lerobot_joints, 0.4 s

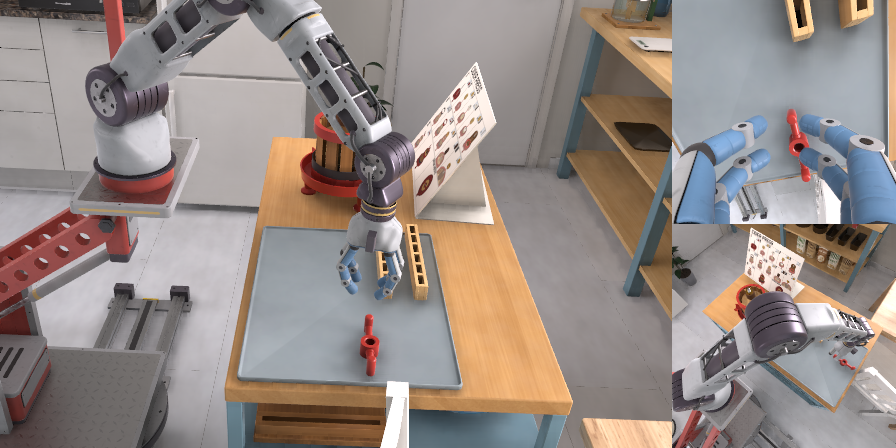R joints 34 44 90 -1 47 -22, 734 -349 116, -3 1 -100, 98 -21 -3, 30, tips 19 -23 147, 18 23 147, -18 23 146, -18 -22 146. Torso joints 503. Base. Camera 645 -1350 859, 2 85 -53, 100 1 5
{"j1.pos": 34.4, "j2.pos": 43.9, "j3.pos": 90.4, "j4.pos": -1.0, "j5.pos": 47.4, "j6.pos": -21.5, "grip.pos": 23, "thumb_x.pos": 18.6, "thumb_y.pos": -22.9, "thumb_z.pos": 146.6, "index_x.pos": 18.4, "index_y.pos": 22.7, "index_z.pos": 146.6, "middle_x.pos": -18.4, "middle_y.pos": 23.1, "middle_z.pos": 146.4, "ring_x.pos": -18.4, "ring_y.pos": -22.2, "ring_z.pos": 146.1, "t1.pos": 503.4, "forward.pos": 0.0, "left.pos": 0.0, "turn_left.pos": 0.0}

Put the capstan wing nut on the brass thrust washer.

{"j1.pos": 38.8, "j2.pos": 51.8, "j3.pos": 82.6, "j4.pos": -0.1, "j5.pos": 45.7, "j6.pos": -38.4, "grip.pos": 24, "thumb_x.pos": 18.6, "thumb_y.pos": -23.1, "thumb_z.pos": 146.6, "index_x.pos": 18.4, "index_y.pos": 22.9, "index_z.pos": 146.5, "middle_x.pos": -18.4, "middle_y.pos": 23.4, "middle_z.pos": 146.5, "ring_x.pos": -18.4, "ring_y.pos": -22.5, "ring_z.pos": 146.2, "t1.pos": 503.4, "forward.pos": 0.0, "left.pos": -0.1, "turn_left.pos": 0.0}
